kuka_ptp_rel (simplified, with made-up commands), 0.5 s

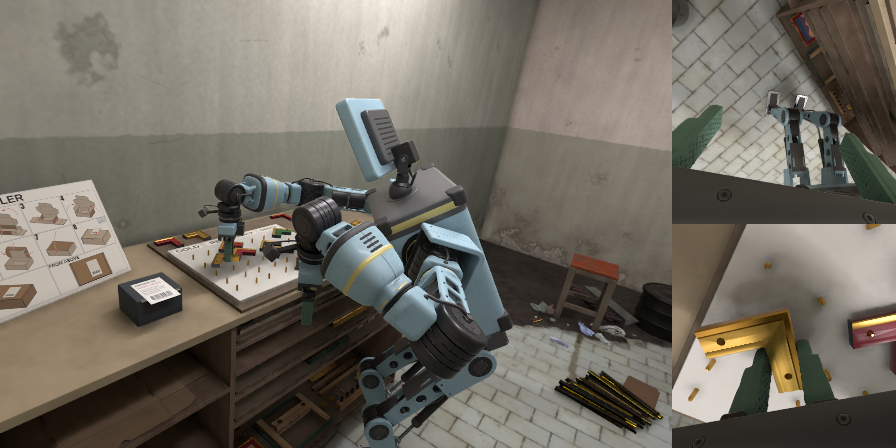R joints 124 -2 -82 45 -93 98 43, 636 -12 935, 0 0 -100, 6 -100 0, 25. L joints 132 84 -72 118 -62 105 -138, 371 382 1043, 1 -26 -97, 0 -97 26, 110. Torso joints 353. Base. Camera 367 1129 1486, -5 -94 -34, -99 1 11

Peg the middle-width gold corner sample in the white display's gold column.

R: PTP_REL {A1 -1.90, A2 0.22, A3 -0.78, A4 0.38, A5 -0.80, A6 -1.83, A7 0.04}
R: GRIP(0.2)
